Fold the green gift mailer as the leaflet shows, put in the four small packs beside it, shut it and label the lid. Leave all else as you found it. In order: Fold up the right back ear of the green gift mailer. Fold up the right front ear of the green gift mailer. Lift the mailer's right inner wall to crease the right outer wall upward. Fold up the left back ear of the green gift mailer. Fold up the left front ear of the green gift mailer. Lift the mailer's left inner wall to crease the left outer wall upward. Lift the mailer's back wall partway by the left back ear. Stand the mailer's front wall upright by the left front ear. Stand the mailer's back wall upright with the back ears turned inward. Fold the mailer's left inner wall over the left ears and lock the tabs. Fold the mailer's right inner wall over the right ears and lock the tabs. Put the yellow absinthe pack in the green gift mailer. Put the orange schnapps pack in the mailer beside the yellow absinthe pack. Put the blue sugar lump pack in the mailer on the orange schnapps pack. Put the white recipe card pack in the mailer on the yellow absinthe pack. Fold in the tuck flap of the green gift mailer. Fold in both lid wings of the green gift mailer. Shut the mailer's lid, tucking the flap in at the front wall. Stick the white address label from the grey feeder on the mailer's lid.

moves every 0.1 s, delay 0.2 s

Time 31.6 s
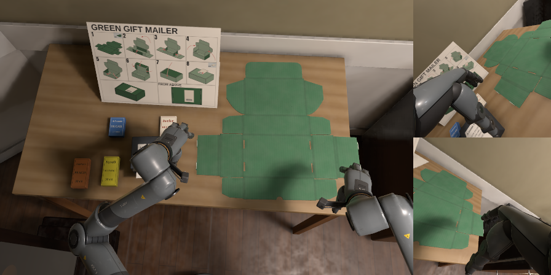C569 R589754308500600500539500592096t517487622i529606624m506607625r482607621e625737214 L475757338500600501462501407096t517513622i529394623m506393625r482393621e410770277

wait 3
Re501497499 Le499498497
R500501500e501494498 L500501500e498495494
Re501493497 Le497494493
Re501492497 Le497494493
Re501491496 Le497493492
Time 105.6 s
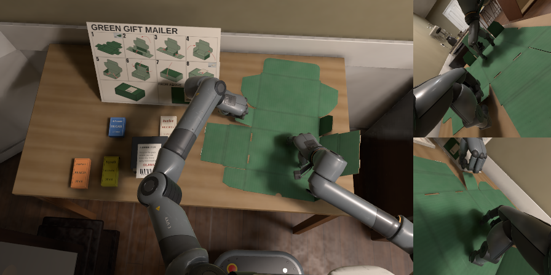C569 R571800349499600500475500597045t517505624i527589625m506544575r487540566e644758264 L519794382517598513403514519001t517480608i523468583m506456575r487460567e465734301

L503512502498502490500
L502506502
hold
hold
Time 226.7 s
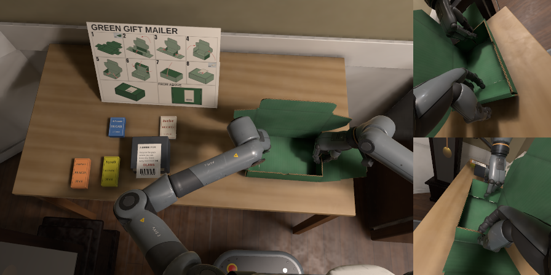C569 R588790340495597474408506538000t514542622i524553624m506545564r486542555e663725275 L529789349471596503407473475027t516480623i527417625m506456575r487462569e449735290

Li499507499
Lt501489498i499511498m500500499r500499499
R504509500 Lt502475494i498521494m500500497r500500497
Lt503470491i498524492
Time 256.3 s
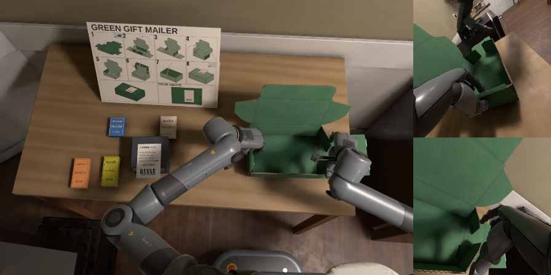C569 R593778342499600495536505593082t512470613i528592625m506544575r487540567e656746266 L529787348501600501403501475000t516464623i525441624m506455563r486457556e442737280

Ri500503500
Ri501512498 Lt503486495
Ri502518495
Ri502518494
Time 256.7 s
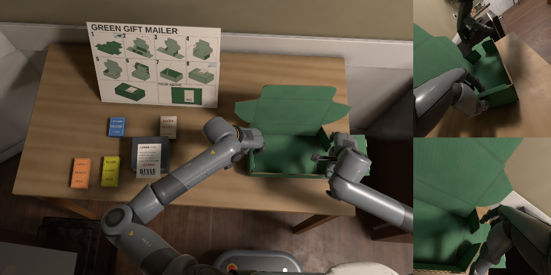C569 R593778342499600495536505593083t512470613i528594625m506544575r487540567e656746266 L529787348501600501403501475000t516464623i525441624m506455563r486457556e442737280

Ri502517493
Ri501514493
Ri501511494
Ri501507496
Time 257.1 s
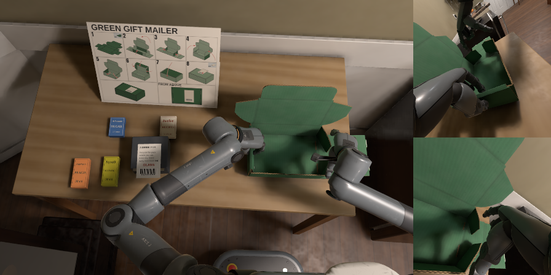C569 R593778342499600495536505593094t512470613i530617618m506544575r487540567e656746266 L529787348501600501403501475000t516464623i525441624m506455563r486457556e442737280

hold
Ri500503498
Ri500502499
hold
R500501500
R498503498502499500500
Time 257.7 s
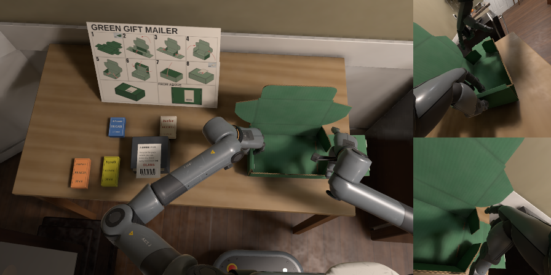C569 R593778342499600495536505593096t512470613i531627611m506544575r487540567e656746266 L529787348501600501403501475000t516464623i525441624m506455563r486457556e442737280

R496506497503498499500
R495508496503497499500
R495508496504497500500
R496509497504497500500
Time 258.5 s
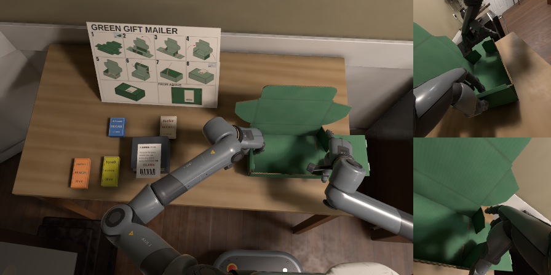C569 R590783340500600502531498595096t512470613i531628611m506544575r487540567e656747262 L529787348501600501403501475000t516464623i525441624m506455563r486457556e442737280

hold
R500500500
R500502499
R500504499
R500506499
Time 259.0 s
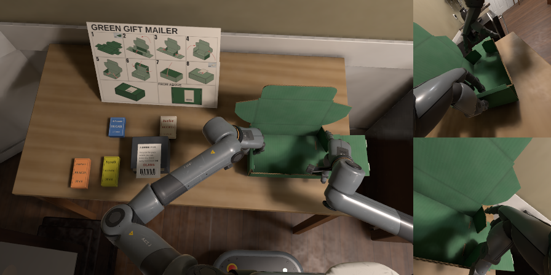C569 R590784340500600503530497595096t512470613i531628611m506544575r487540567e656747262 L529787348501600501403501475000t516464623i525441624m506455563r486457556e442737280

R499506498
R500506498
R500506498i500498501
R500505499
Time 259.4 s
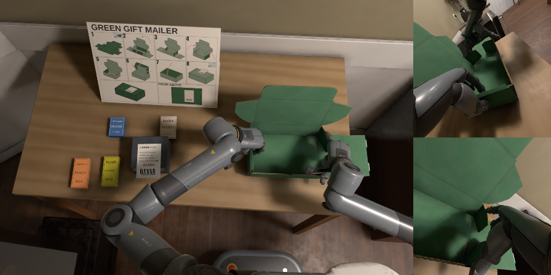C569 R590786340500600503530497595096t512470613i532630610m506544575r487540567e656748261 L529787348501600501403501475000t516464623i525441624m506455563r486457556e442737280

Ri499495503
Ri499491506
Ri499489508
Ri499493506
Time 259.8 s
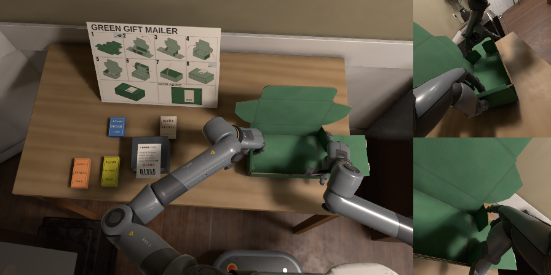C569 R590787340500600504530496595096t512470613i532630609m506544575r487540567e656748260 L529787348501600501403501475000t516464623i525441624m506455563r486457556e442737280

hold
Ri499491506 Lt502488496i499515493
Ri499491506 Lt502491497i499512495
Ri499495503 Lt502493498i499510496
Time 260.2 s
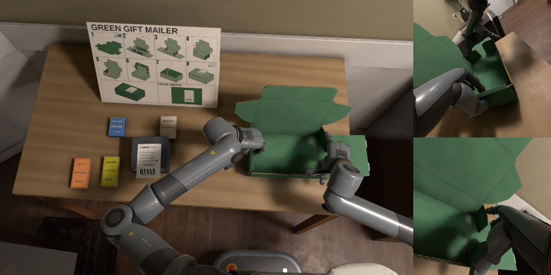C569 R590787340500600505530495595096t512470613i532628611m506544575r487540567e656748260 L529787348501600501403501475000t516464623i525441624m506455563r486457556e442737280

Ri500502499 Li499511496
Ri501507495 Lt502495499i500507498
Ri501507495 Lt502496499
Ri501506494 Li500506498
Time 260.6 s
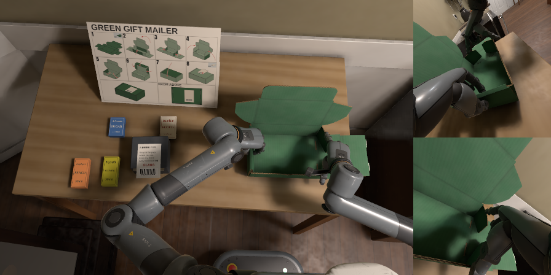C569 R590787340500600505530495595096t512470613i532628611m506544575r487540567e656748260 L529787348501600501403501475001t516465623i525440624m506455563r486457556e442737280

Lt501496499
Ri500500499 Li500505498
Ri500499500 Lt501496499m500500501
Rt500502502i500502498
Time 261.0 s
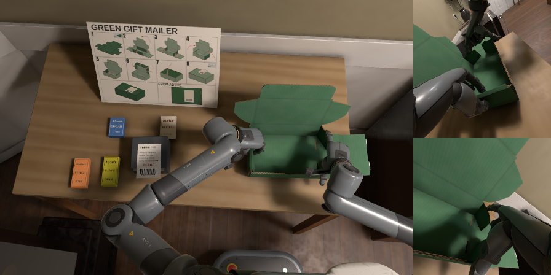C569 R590788339500600503530497595096t512470613i532636604m506544575r487540567e656748260 L529787348501600500403501475002t516466623i525440624m506455563r486457556e442737280

Rt501508505i500501499 Lr500500501
Rt502517508i500500501 Lm500501501
Rt500501501i499494506
Rt501505502
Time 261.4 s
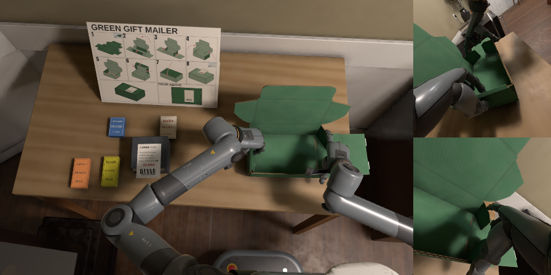C569 R590788339500600503530497595096t513477617i533637603m506544575r487540567e656748260 L529787348501600501403501475002t516466623i525440624m506455564r486457557e442737280

Rt502515505i499494506
Rt502514505i499494506
Rt501510503
Rt502509503i499491507
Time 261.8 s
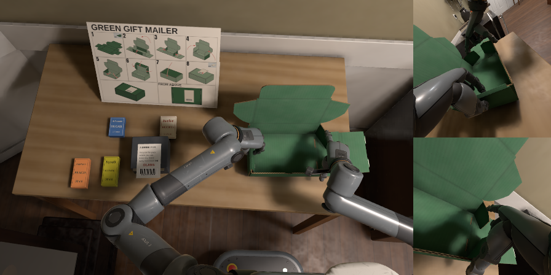C569 R590787339500600503530497595086t514486621i532634606m506544575r487540567e656748261 L529787348501600501403501475002t516466623i525440624m506456565r486457557e442737280

Rt501507502i498487509
Rt501505501i498486509
Rt501504500
Rt501501499
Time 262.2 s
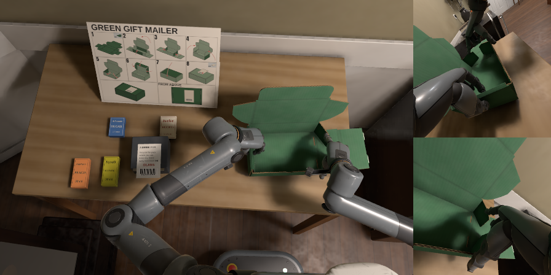C569 R590787339500600504530496595075t515493623i531624614m506544575r487540567e656748261 L529787348501600501403501475001t517466623i525440624m506456565r486457557e442737280

R500504500 Li500504499r500501501
Rt501506502
R500503499498500500500t501505502i498484507
R500497497t502502501i498479508
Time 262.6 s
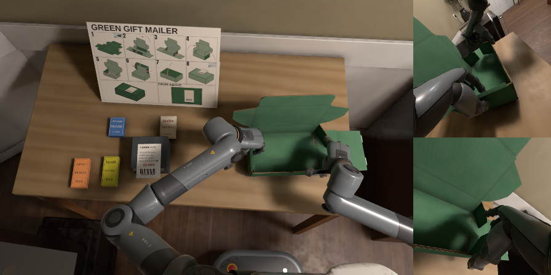C569 R590787339500600505530495595070t515495623i530619617m506544575r487540567e656748260 L529787348501600501403501475001t517466623i525440624m506456565r487458558e442737280

R501490498t501498499i498479505e503494504
R505481502499499500500i499489501
R509479507499497500500t500515501i499489502m500500499r500500499
R514485514499493500500t500502500i500504499m500500501r500500501
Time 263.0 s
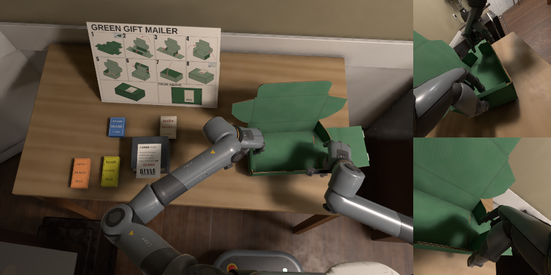C569 R591784339501600503530497595056t517497624i528595626m506544575r487540567e657747261 L529787348501600500403501475002t517466623i525440624m506456565r487458558e442737280

R518495520499490500500t500501500i500501499r500500501
R520499522499489500500t500512500i499487499m500500499r500500499
R519501521500490500500t500499499i500503499m500500499r500500499
R514510516500493500500i500503499m500500499r500499500
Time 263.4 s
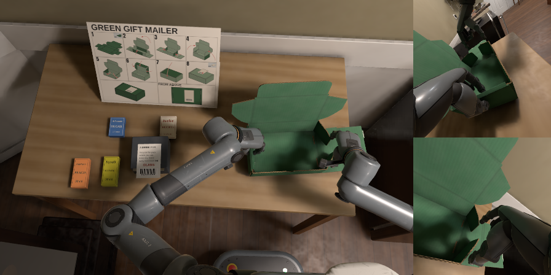C569 R597779345500600501519498598051t517501624i528593626m506544575r487540567e661741261 L529787348501600501403501475002t517466623i525440624m506456565r487458558e442737280

R508519510500495500500t500492499i501507499m500500501r500500501
R498521504
R489516501
R483508499
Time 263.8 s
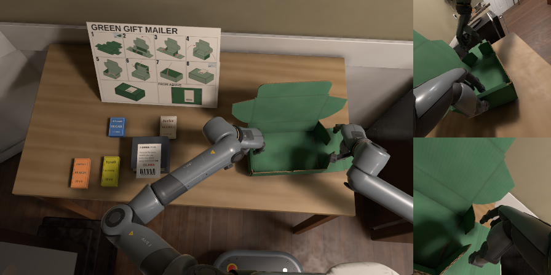C569 R602784351500600501509499600050t517501623i528592625m506544575r487540567e663738261 L529787348501600501403501475002t517466623i525440624m506456565r487458558e442737280

R483502499
R484500499
R487500499
R491500499e497501505
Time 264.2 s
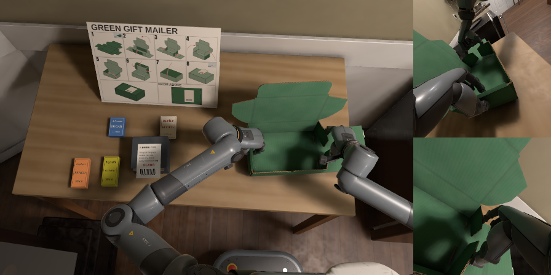C569 R596788351500600501509499600051t516500623i528592625m506544575r487540567e660743263 L529787348501600501403501475002t517466623i525440624m506456565r487458558e442737280

R494500500
R497500500
Rt501500500
R502498500
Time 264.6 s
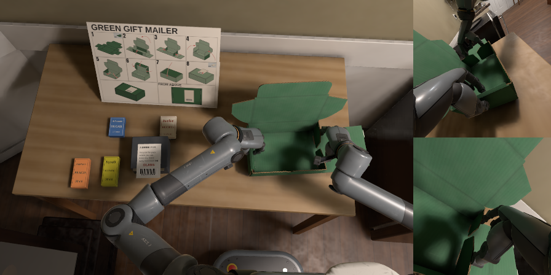C569 R592788351500600501509499600051t516500624i528592625m506544575r487540567e658744265 L529787348501600501403501475002t517466623i525440624m506456565r487458558e442737280

R504495500
R505489500
R503485500
R499483500
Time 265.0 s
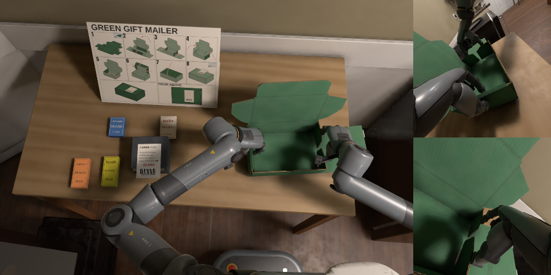C569 R593786351500600501509499600051t517501624i528592625m506544575r487540567e658743265 L529787348501600500403501475002t517466623i525440624m506456565r487458558e442737280

R495485500
R496491500
hold
hold
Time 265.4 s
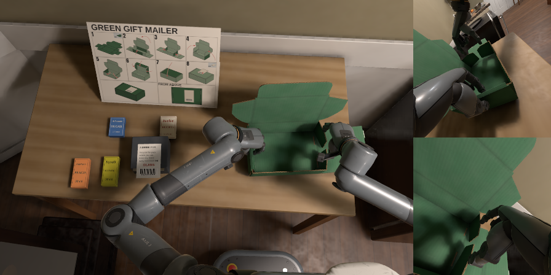C569 R592780351500600501509499600051t517501624i528592625m506544575r487540567e659742266 L529787348501600500403501475002t517466623i525440624m506456565r487458558e442737280

hold
hold
hold
R502501501t499497500i500503500 L502500501500493507500t500498499i500502499
R503502501499499500500 L504501501500488513500t500501500i500501500
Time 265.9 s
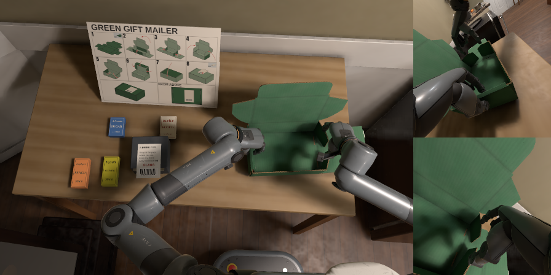C569 R592779351500600501509499600051t517501624i528592625m506544575r487540567e659742267 L529787348501600501403501475002t517466623i525440624m506456565r487458558e442737280

R504503501t500497500 L506502501500491514500i500499500
R504503502 L505503501500496512500t500501500i500498500
R503502502 L503502500500499507500t501501500i500497500
R501501501 Lt501501500i500497500
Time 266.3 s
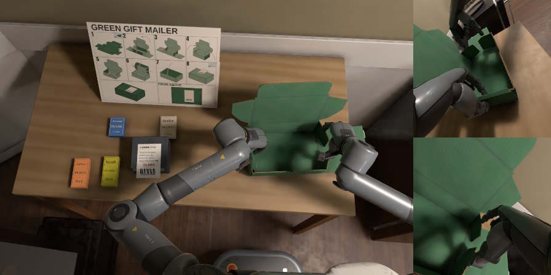C569 R593780352500600500508500600055t517498624i528595625m506544575r487540567e659741266 L530788348487599499407488464004t516468623i525439624m506456565r487458558e445737284

Li500497500
L500501500t501500499
hold
hold
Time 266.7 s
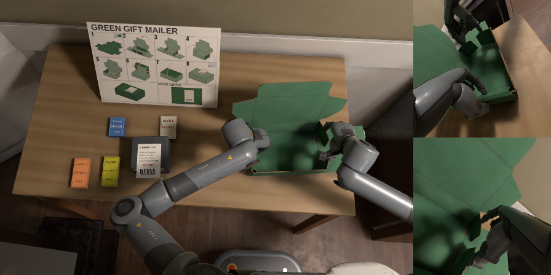C569 R594781352500600500509500600056t517497623i528595625m506544575r487540567e659741266 L531788348481598499409482463009t516471624i525435624m506456565r487458558e447737286

R500502500 Lt501499500
R500503500 Lt501497500m500501510r500502508
R500505500 Lt501491499i499506499m500501508r500502506
R500506500 Lt502486496i499512496m500500503r500500502
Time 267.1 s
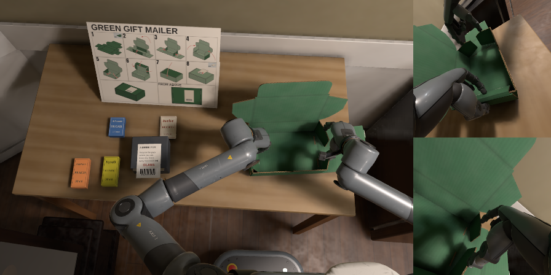C569 R594781352500600500509500600056t517497623i528595625m506544575r487540567e659741266 L531788348481598499409482463010t516471623i525434624m506456565r487458558e447737286

R500508499 Li499511497m500500497r500500497
R500509499499499500500 Lt501491498i499507499r500500497
R498509499 Lt501495499i500502500m500500497r500500497
R497509499499500500500t501501500 Lt501497499i500501500m500500497r500500497
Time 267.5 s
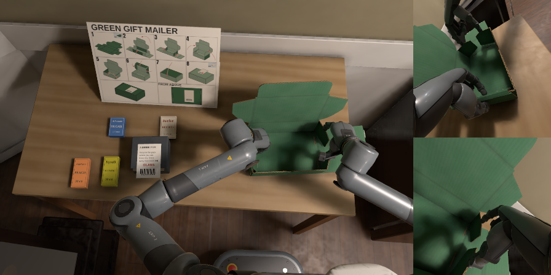C569 R594781352500600501509499600056t516497623i528595625m506544575r487540567e659742266 L530788348481598499409482463004t516468623i525438623m506456570r487459562e447737286

R495509499 Lt501498500i500499500r500499498
R494509498 Lt501499500i500498501m500499499r500499500
R494509498 Lt501499500m500499502r500499502
R496509499t502500501 Lt501499500i500498501m500500503r500500503
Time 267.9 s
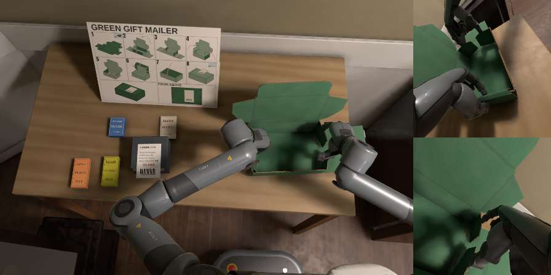C569 R593781352500600501508499600056t516497623i528595625m506544575r487540567e658742266 L531788348481598499409482463005t516469623i525438624m506457567r487459559e447737286

R498509499 Li500499500m500500504r500501503
Lt501500500r500501503
Lm500500502
Ri500499500 Lm500500502r500500502
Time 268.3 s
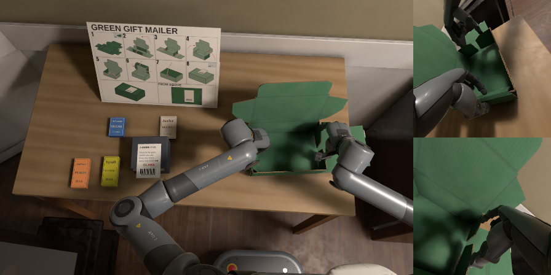C569 R591781352500600501508499600056t516497624i528595625m506544575r487540567e657743267 L531788348481598499409482463008t516470624i525435625m506456569r487459561e447737286

Rt501505500i499494500
Rt501508499 Li500499500m500500502
Lr500500501
Rt501504499i500497500
